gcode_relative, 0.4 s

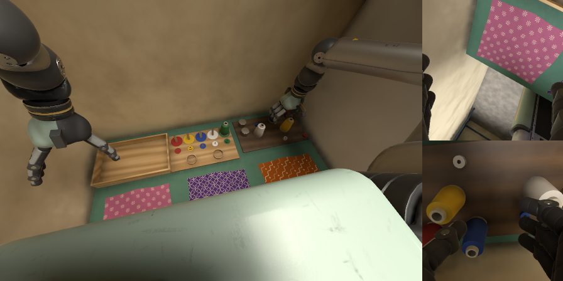R 489 -451 943, 1 1 -100, 0 100 1, 57, tips 0 -38 145, 23 37 147, 0 37 147, -23 36 147. L 314 288 1148, -31 29 -91, 25 -89 -37, 126, tips 0 76 145, 23 -74 147, 0 -74 147, -23 -74 147. Base. Head -12 60. Camera 118 -15 1490, 49 -10 -87, -21 -98 0

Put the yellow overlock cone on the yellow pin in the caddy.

T1 G91 G1 X1.8 Y-62.2 Z-7.5 A0.0 B0.0 C0.0 S57.8
T2 G91 G1 X0.0 Y-0.3 Z0.1
